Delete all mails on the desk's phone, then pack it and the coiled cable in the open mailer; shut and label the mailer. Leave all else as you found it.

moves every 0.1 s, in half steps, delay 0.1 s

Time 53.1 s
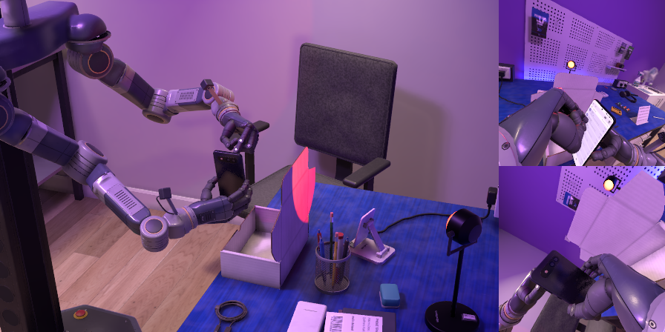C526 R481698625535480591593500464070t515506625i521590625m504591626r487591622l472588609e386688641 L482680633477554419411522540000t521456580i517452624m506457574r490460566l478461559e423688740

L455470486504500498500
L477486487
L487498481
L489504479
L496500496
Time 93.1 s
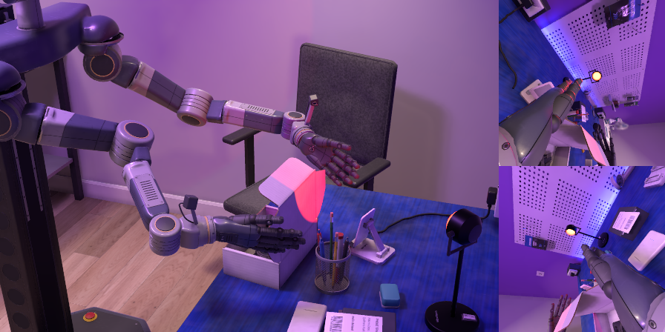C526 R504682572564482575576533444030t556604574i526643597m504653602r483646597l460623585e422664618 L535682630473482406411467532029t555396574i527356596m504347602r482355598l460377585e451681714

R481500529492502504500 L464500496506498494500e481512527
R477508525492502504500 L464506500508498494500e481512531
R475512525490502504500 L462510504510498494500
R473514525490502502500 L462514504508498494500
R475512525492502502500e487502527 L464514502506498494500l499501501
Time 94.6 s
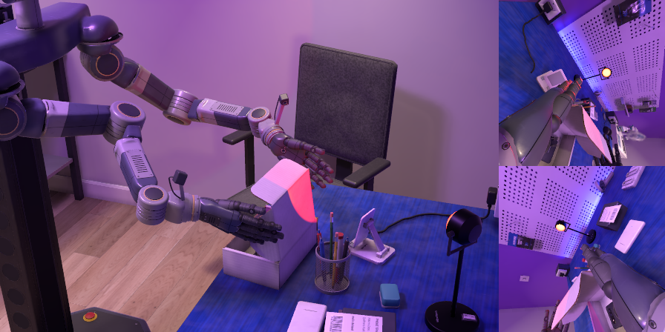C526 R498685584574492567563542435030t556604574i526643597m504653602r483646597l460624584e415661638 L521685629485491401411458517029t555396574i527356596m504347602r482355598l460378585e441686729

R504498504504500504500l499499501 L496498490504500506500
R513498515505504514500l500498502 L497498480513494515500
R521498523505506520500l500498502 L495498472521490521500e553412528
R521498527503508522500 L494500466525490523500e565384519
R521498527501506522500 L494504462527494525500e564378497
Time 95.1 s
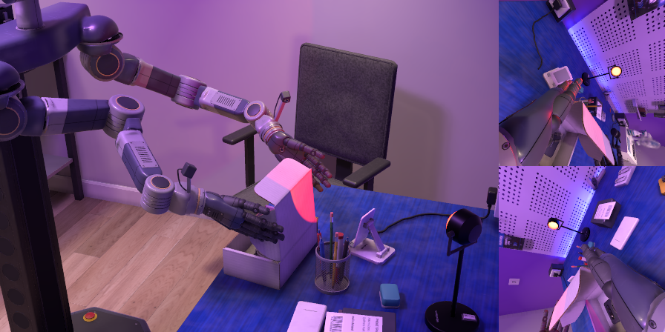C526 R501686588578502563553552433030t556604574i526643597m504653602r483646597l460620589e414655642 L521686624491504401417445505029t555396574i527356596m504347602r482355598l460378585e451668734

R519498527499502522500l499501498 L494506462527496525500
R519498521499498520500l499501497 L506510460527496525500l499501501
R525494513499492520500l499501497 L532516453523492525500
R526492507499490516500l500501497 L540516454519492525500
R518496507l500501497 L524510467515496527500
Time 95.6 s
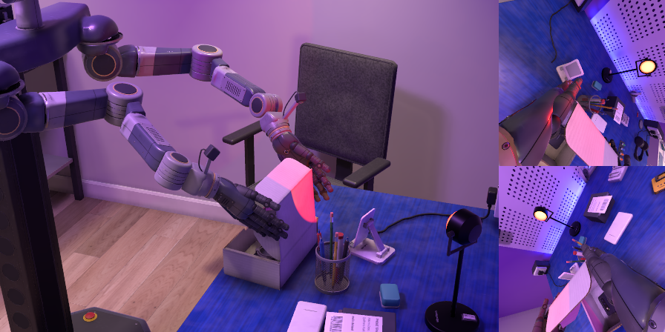C526 R507686592574518565544560433030t556604574i526643597m504653602r483646597l460621588e416649642 L527691614493526404431429486029t555396574i527356596m504347602r482355598l460376583e464648720

R508500510r499500500l499502496 L505502480511498521500l499503503
Rr499499501l499503495 L495496488504500510500l499503504
Rr499499501l499503494 Ll498504504
Rl499503494 Ll499504505
Rr499499500l498503493
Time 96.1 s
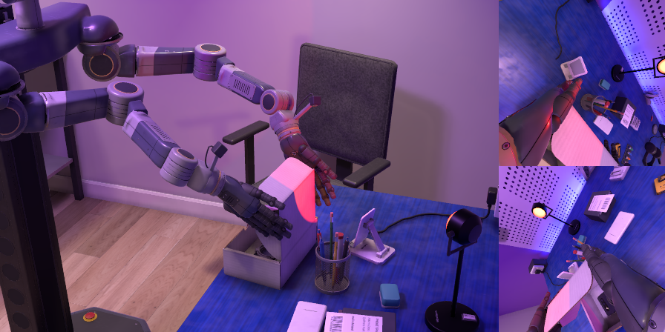C526 R508687593574519565544559433030t556604574i526643597m504653602r483646596l460624584e416648642 L528691612491531405438424481029t555396574i527356596m504347602r482355598l459376583e465646715

Rr499498501l498503494 Ll500505505
Rr498499500l498503494 Ll500504505
Rr498497502l499502494 Ll500505505
Rr498499500l499503494 Ll500505505
Rl499502495 Ll500504505
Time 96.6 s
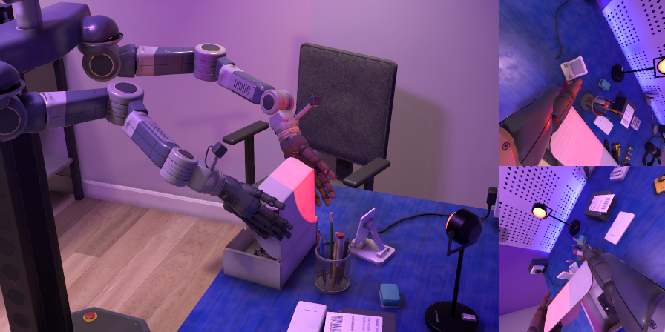C526 R508687593574519565544559433030t556604574i526643597m504653602r482647595l459629575e416649642 L528691612491531405438424481029t555396574i527356596m504347602r482355598l459378585e465646715

Rr499497501l500499499 Ll500504504
Rr499497501 Li499502503l501504504
Rr499498500l501497504 Li498502503
Rr499497503 Li497502503
Rr499497504l500497505 Li498506506
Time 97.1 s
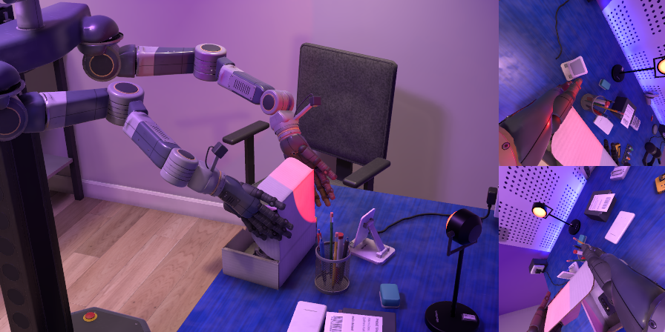C526 R508687593574519565544560433030t556604574i526643597m504653602r482646593l459628575e416649642 L528691612491531405438424481028t555396574i525358599m504347602r482355598l460378586e465646715

Rr499497505l500497505 L494496496i500506506
Rl501497505 Li502506506
Rr499496505l501497505 Li502506505
Rl501497505 Li501506505
Rr499496505l501497505 Li500506505
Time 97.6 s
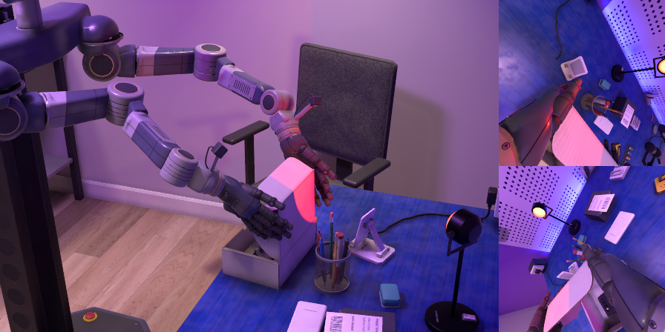C526 R508687593574519565544559433030t556604574i526643597m504653602r482645596l459626579e416649642 L528691612491531405438424481023t555396574i526368608m504347602r482355598l460378586e465646715

Rl501497505 Li500506505
Rr499495506l501497505 Li499507504
Rr499496505 Li499507504
Rr499496505l502497504 Li499507504
Rl502496506 Li500507504
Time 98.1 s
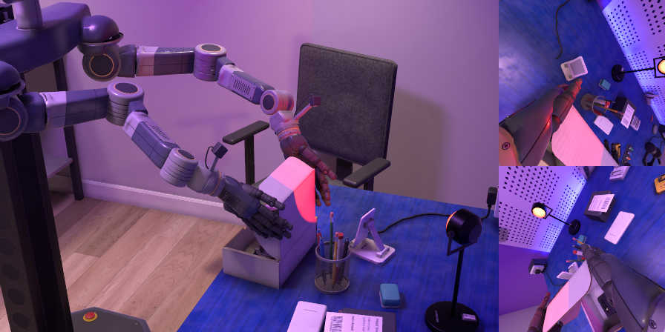C526 R508687593574519565544559433030t556604574i526643597m504653602r482644598l459624583e416649642 L528691612491531405438424481018t555396574i525378615m504347602r482355598l460378586e465646715

Rr499497504l502495506 Li500507504
Rr499498503l502495506 Li500507503
Rr499498502l501497504 Li499507503
Rr499498502l501497503 Li499507503
R496500510500498494500l501496504 L488498499494498498500i499507503e500500506
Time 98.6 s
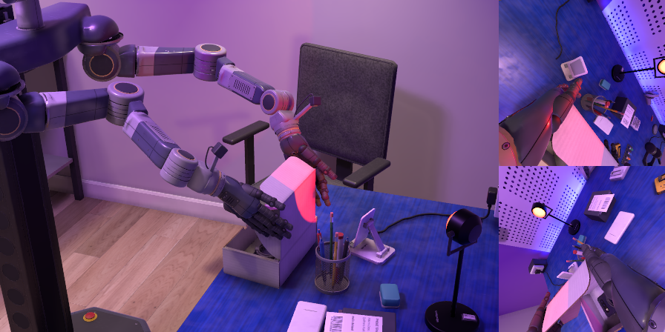C526 R508687593574519565544560433030t556604574i526643597m504653602r483644599l460622587e416649642 L528691612491531405438424481012t555396574i524390621m504347602r482355598l460378586e465646715

R485506515497496486500l502495505 L474502509491496488500i499508502
R473512521493496478500r499498502l501498502e479534517 L459508516487498479500i499508502
R465520524489496471500e467548525 L453514518483498473500i500508502
R465524522487498467500r499499501e461560522 L457518516483498471500i500508502
R469526519489498469500r498499501l500499500 L459518512483502475500i500508501e482526533
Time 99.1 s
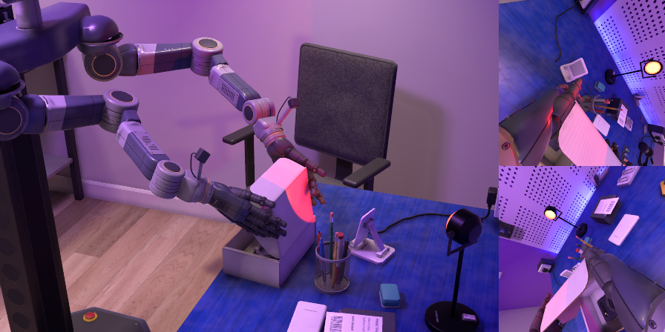C526 R501691597576511565555542428030t556604574i526643597m504653602r483644598l461621588e408659648 L520694617499523403424437486006t555396574i524402625m504347602r482355597l461379587e462644726

R473524517491498474500l499500500 L462518506485502477500i499508501e470574537
R473528517489498471500l499500500 L462522506483502475500i498508501
R471534517487498467500r498499501 L462526506481502471500i498508500
R471536517488498465500l499500500 L464528506479500469500i497508500
R473538515488498463500 L468528507479500469500i498508500
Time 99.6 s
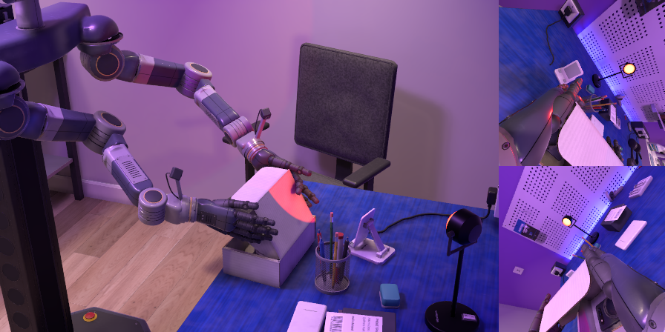C526 R493700602577499564564512424030t556604574i526643597m504653602r482645598l460623585e396675650 L511700621502507400408461495000t555396574i522415625m504347602r483355597l461379587e447674735

R477536513489498467500 L473528511481500471500
R484530509493498476500 L483524515483500475500i499503500r499501501
R486518503495496484500 L489518520491506476500i499501500r500501500l500502502
R486508495498498490500 L491514524501512476500
R481498479498498496500 L495510520503510484500i499501500r500499499
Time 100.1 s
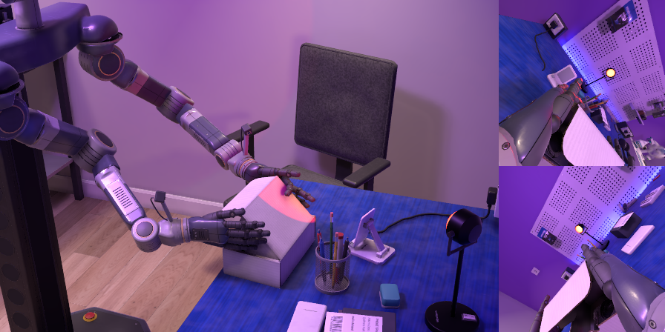C526 R489705602576491565565496424030t556604574i526643597m504653602r481644598l460623585e392684647 L508705625498500400402482502000t555396574i521418625m504347602r482356598l461381589e437684737

R470490461496498500500r501500500 L497506514i499504500
R457490468486496507500r501501499 Li499505500l499500500
R448492492475494513500l500501499e474512509 L498500502500500500500
R448494510469494515500e465508516 Li499503500
R449496516465494514500e459508518 Li499503500
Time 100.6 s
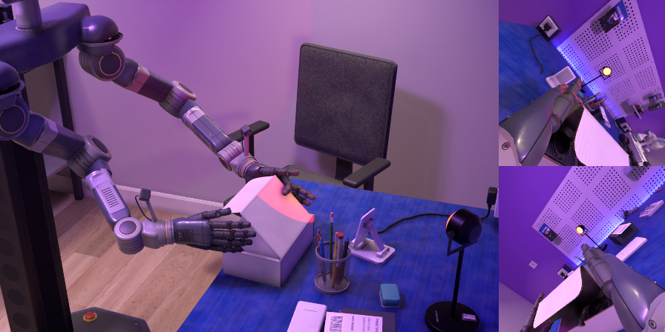C526 R478704598573508568568489428030t556604574i526643597m504653602r482645598l460623585e386687647 L508705627495500400401485505000t555396574i520422625m504347602r482355597l460381589e438683738

R449500516465494514500 Li499503500
R449500514467494515500 Li499504500
R449498514467492515500
R451498516467492517500
R451498516467494517500
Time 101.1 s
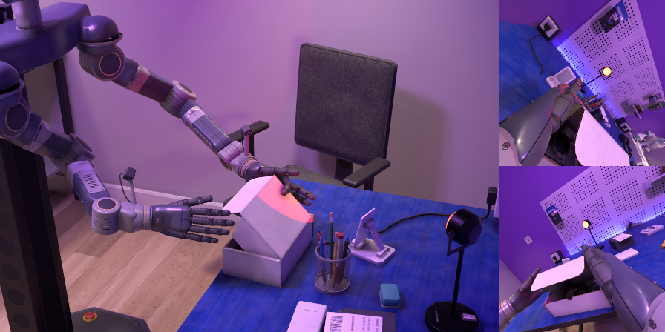C526 R464705603565541564575478437030t556604574i526643597m504653602r482645598l460623585e374688652 L508706627495500400401485504000t555396574i520425626m504347602r482355597l460381589e438683738

R453498518467494515500
R463498520465492514500e469486521
R477498523465492516500e489470530
R491500528467494517500e493464532
R501500532467494515500e485472525 Li499503500
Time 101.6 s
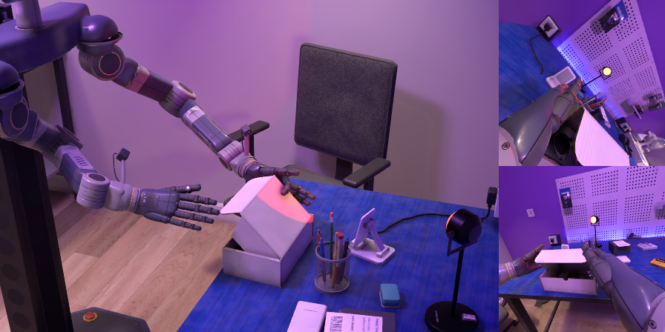C526 R456706609554568550582472450030t556604574i526643597m504653602r482645598l460623585e366682660 L508706627495500400401485504000t555396574i520425626m504347602r482355597l460381589e438683738

R506500534467492515500e481476521
R512500535467494517500
R516500535465494516500
R516500537465494516500 Li499503500
R516502537467494515500
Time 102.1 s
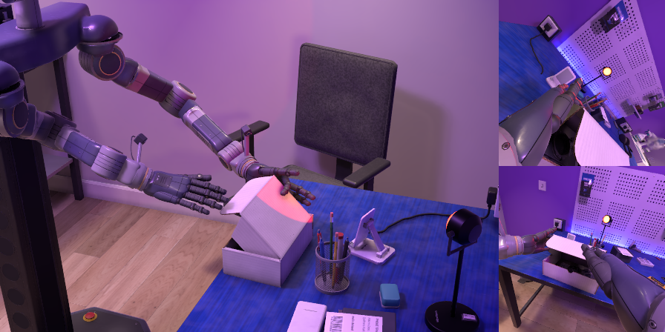C526 R459707618538588527589472465030t556604574i526643597m504653602r482645598l460623585e362674666 L508706627496500400401485504000t555396574i519427626m504347602r482355597l460381589e438683738

R516502535467494515500
R514502537465494516500
R514502537465494516500
R513502531471494513500e501450520
R509500520478496509500
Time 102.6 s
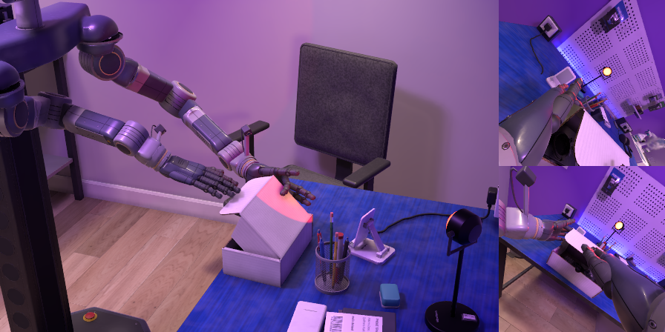C526 R464708627523597499595477479030t556604574i526643597m504653602r482645598l460623585e361661672 L508706628496500400401485504000t555396574i519428626m504347602r482355597l460381589e438683738

R504500510
hold
R496500498498500500500 Li500502499
Li499503499
Li499504500
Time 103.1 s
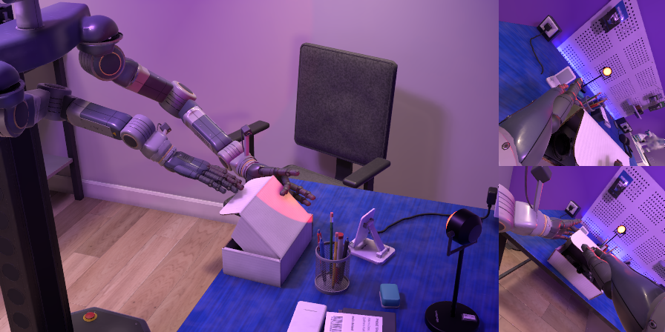C526 R464708628522597495595477480030t556604574i526643597m504653602r482645598l460623585e361658673 L508706627496500400401485504000t555396574i519428625m504347602r482355597l460381589e438683738

Li499504500
R490522498502496500500 L486500501500496500500
R480548495502490500500 L476500505500490500500i500503499
R480552495500490498500 L480498505500490500500i499503499
R490544498m501500499 L488496503i499503500
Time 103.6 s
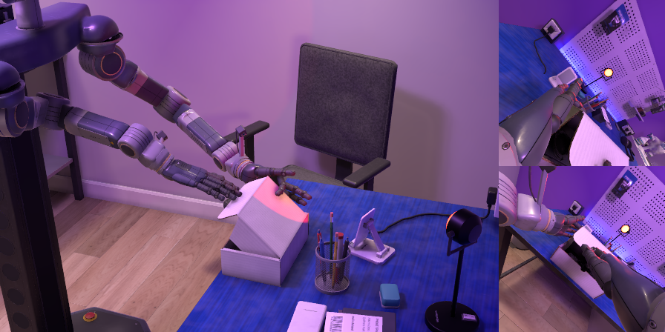C526 R462716627523597496596477485031t556604574i526643597m504655600r482645598l460623585e358668670 L505706628501501400401485499000t555396574i518432625m504347602r482355597l460381589e431689738

R504534498 L494500500i500503500
R512528495m501498502 L498504500i500504500
R516524493 L498504500
R518522491m501498503 L494502500i499503499
R521518489500500502500 L494502500i500503499
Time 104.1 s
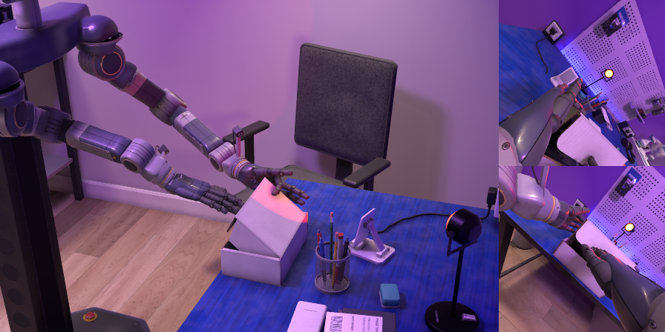C526 R465723626523597496596476485031t556604574i526643597m505656599r482645598l460623585e360673667 L504706629501500400401485499000t555396574i517435625m504347602r482355597l460381589e430689738

R521514489m500497504 L494504500i500504499
R510514492m499496505 L492508502
R500518498 L490514504
R494520500 L486518503
R492520502 L484522503i500502500
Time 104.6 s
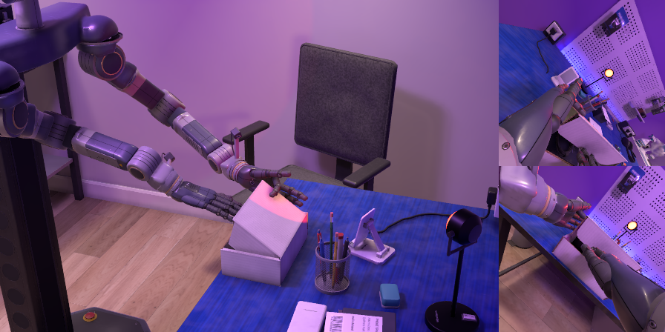C526 R467728625523597496596477485029t556604574i526643597m505651604r482645598l460623585e362676665 L503709630501501400401486499000t555396574i517436625m504347602r482355597l463380588e428690738

R492516502e498500500 L484526503l496502502
R492510500m498500499e500496502 L486526503
R492504502m498501498e498496502 L486526503i499502499l499502502
R492498502m498503497 L488526501i499501499
R488486503m499506494 L492518500
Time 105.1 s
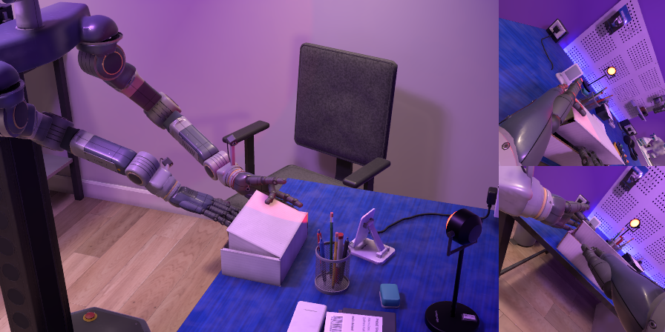C526 R465731626522597497596477485027t556604574i526643597m504648608r482644599l460623585e361676665 L500715631501501400401486499000t555396574i518436625m504347602r482355597l461380588e425692738

R482474505m500507493r500502498 L494512500i499500500l499503502
R484456505 Li499499500
R494442502
R512446493m499506493r500499500
R527464485m500501499
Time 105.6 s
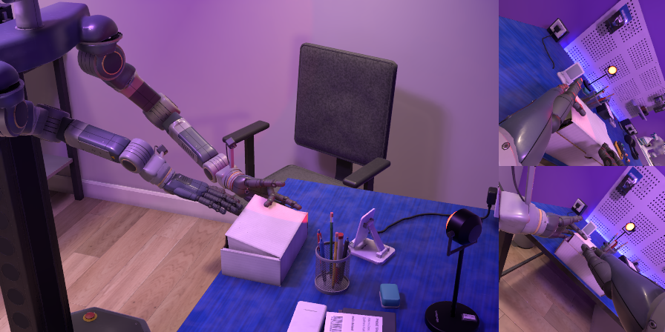C526 R464720626523597496596477485031t556604574i526643597m504655600r482645597l460623585e360670668 L500716631501501400401486499000t555396574i517435625m504347602r482355597l461380588e425693738

R533492483m501499501
R531516485m501498503 Li499499500l498502503
R518534491
R506544496m500499501 L498500500i499498501
R498544498e498520490 L502488508
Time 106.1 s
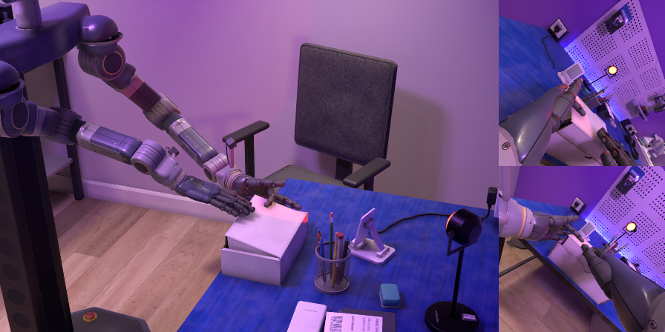C526 R471726623522597496596477485031t556604574i526644596m505654602r482645597l460623585e367674665 L500716631501501400401485498000t555396574i516434625m504347602r482355597l460381589e425693738

R496538500i501501499m500498502 L505472518
R496534500i501501499m499500500 L512456535i501505499l501500499
R496528500m500499501 L520452549
R496524500i500498501 L520458547
R496518500r501499502 L514468535
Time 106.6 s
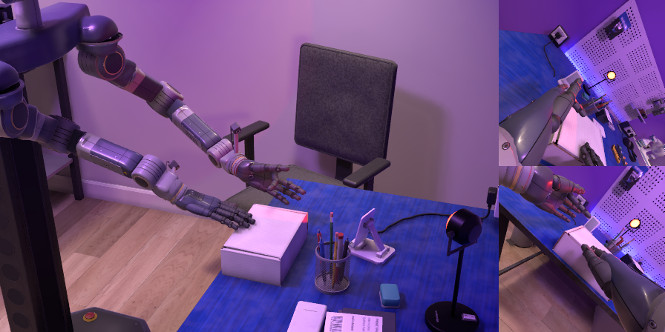C526 R470734624523597496596477485031t556604574i527644596m504655600r482645597l460623585e366678663 L504705642501501400401485499000t555396574i517438625m504347602r482355597l461381589e428683747

R498512500m500497503 L507480518
Ri499500501m500497504
R494488500i499501500m499496505r500499501 L498498500
R492468500i499499501
R486448493i500499501
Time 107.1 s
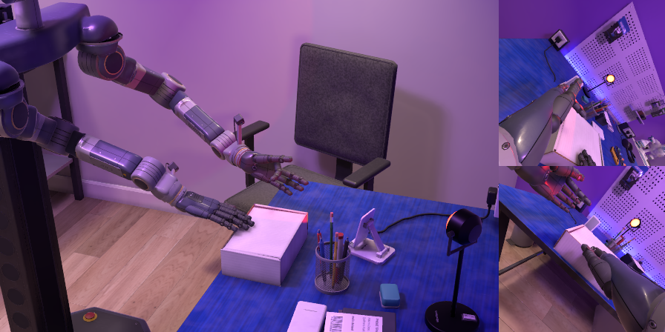C526 R470730624523597496596477485029t556604574i526643597m504652604r482644598l460623585e365678664 L505704643501500400401485499000t555396574i517438625m504347602r482355597l461381589e429680749

R477436485m500500499
R467434474m501501498
R464438466e496484510
R467450468m500501499
R475464477
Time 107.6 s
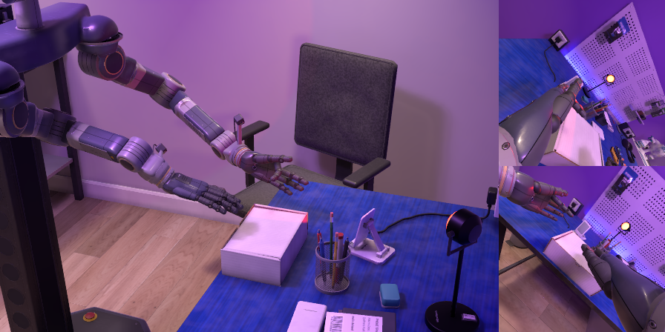C526 R462715617523597496596477485030t556604574i526643597m504653602r482644598l460623585e363673666 L505704643501500400401485499000t555396574i517438625m504347602r482355597l461381589e429680749

R487480487
R494492496
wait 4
L498498498
hold
L498498498
hold
hold
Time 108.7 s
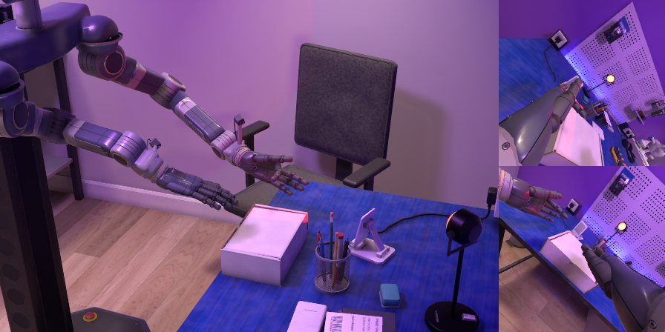C526 R461713616522597496596477485030t556604574i526643597m504653602r482644598l460623585e363673667 L505704643501500400401485499000t555396574i517438625m504347602r482355597l461381589e429680749

Re498510494
Re489540477
R498498498e482564461
Re482572449
Re483570443
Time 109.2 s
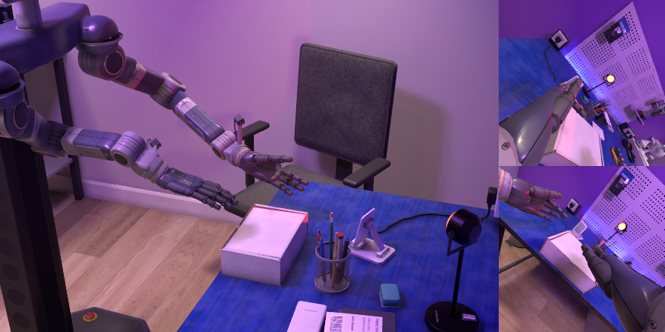C526 R461713616522597496596477485030t556604574i526643597m504653602r482644598l460623585e360685659 L505704643501500400401485499000t555396574i517438625m504347602r482355597l461381589e429680749

Re487566439
Re491560436
Re493556432
Re497550428
Re499544428
